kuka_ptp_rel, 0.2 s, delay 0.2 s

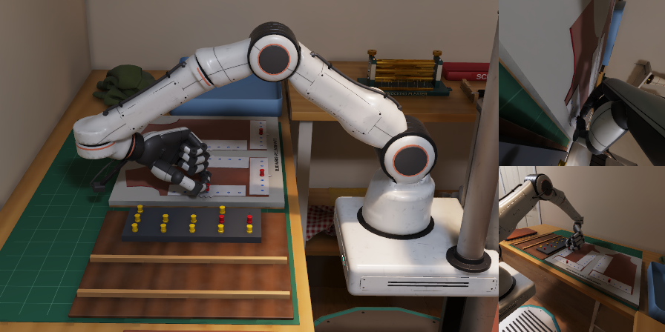R joints -1 47 75 -94 156 13, 483 -65 37, -84 22 -50, -20 -98 -8, 0, tips 25 53 155, 26 79 156, 9 64 89, -14 61 79, -31 59 73. Torso joints 347. Base. Camera 393 1292 785, 0 -89 -46, -100 0 1

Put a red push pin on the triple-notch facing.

SET_thumb({thumb_x -0.7, thumb_y -1.9, thumb_z 1.3})
SET_index({index_x -0.2, index_y 1.7, index_z 1.8})
